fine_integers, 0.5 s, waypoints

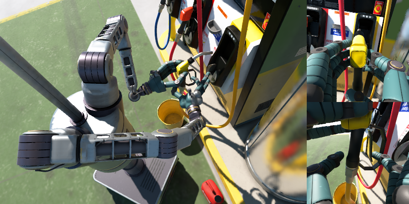R 261 604 914, -57 81 -14, 81 58 2, 95, tips 0 -63 231, 37 163 208, 0 60 234, -37 163 208. L 241 605 1036, 65 75 12, 74 -66 14, 48, tips 0 41 231, 37 -30 234, 0 -35 234, -37 -28 234. Camera 612 -152 2184, -33 36 -87, 89 43 -16
26131,60396,91383,-7940,-15705,-7175,9490,0,-6296,23141,3685,16265,20803,0,6025,23432,-3685,16278,20766,24100,60527,103644,-15795,-8600,-18886,4792,0,4146,23130,3685,-3032,23385,0,-3476,23433,-3685,-2763,23412

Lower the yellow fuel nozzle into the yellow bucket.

29176,56692,92396,-7946,-15735,-7124,9082,0,-6002,23143,3685,16418,20688,0,5702,23452,-3685,16341,20709,24230,60370,104383,-15839,-8698,-18889,3329,0,1925,22456,3685,-2023,23137,0,-2256,23100,-3685,-1515,23002
